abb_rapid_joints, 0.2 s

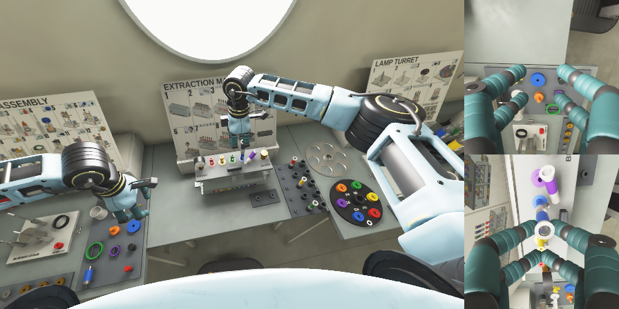R joints 81 21 -88 80 -95 89 53, 504 -59 238, -5 0 -100, -99 -10 5, 9, tips 18 -10 129, 19 15 131, -19 6 125, -19 -6 125. L joints 105 76 -124 140 -102 75 -108, 317 244 220, 0 0 -100, -99 -12 0, 32, tips 19 24 131, 19 -24 131, -19 -24 131, -19 23 131. Torso joints 829. Base. Head -5 55. Camera 125 -5 718, 57 -5 -82, -9 -100 0
T_ROB_R: MoveAbsJ [81.2,20.6,-88.3,79.7,-95.3,88.7,53.3], vmax, fine, tool0;
T_ROB_R: g_MoveTo 8.7;
T_ROB_R: Set_thumb [18.5,-10.0,129.0];
T_ROB_R: Set_index [18.6,14.9,130.5];
T_ROB_R: Set_middle [-18.6,5.6,125.0];
T_ROB_R: Set_ring [-18.6,-6.1,125.1];
T_ROB_L: MoveAbsJ [105.4,75.5,-123.8,139.6,-102.4,74.6,-108.3], vmax, fine, tool0;
T_ROB_L: g_MoveTo 31.9;
T_ROB_L: Set_thumb [19.1,23.9,131.1];
T_ROB_L: Set_index [18.6,-24.1,131.1];
T_ROB_L: Set_middle [-18.6,-23.6,130.8];
T_ROB_L: Set_ring [-18.6,23.5,130.7];
Set_torso [829.1];
Set_base [0.0,0.0,0.0];
Set_head [-5.1,55.1];

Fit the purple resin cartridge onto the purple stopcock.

T_ROB_R: MoveAbsJ [80.9,20.8,-88.5,80.0,-95.5,88.3,53.3], vmax, fine, tool0;
T_ROB_R: g_MoveTo 13.9;
T_ROB_R: Set_thumb [18.5,-14.0,128.9];
T_ROB_R: Set_index [18.6,17.9,130.5];
T_ROB_R: Set_middle [-18.6,15.6,127.0];
T_ROB_R: Set_ring [-18.6,-17.1,127.1];
T_ROB_L: MoveAbsJ [105.3,75.4,-123.8,139.5,-102.4,74.6,-108.3], vmax, fine, tool0;
T_ROB_L: g_MoveTo 31.6;
T_ROB_L: Set_index [18.6,-23.9,131.1];
T_ROB_L: Set_middle [-18.6,-23.2,130.8];
T_ROB_L: Set_ring [-18.6,23.7,130.7];
Set_base [0.2,0.0,0.0];
Set_head [-5.3,55.0];
